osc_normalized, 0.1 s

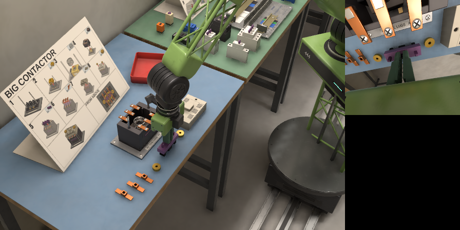R 875 213 41, 0 0 -100, -79 -62 0, 5. Base. Camera 1154 1017 1024, -24 -66 -71, -94 34 1

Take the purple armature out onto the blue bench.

[0.002, 0.005, -0.006, 0.000, 0.000, 0.000, 1.00, 0.000, 0.000, 0.000]
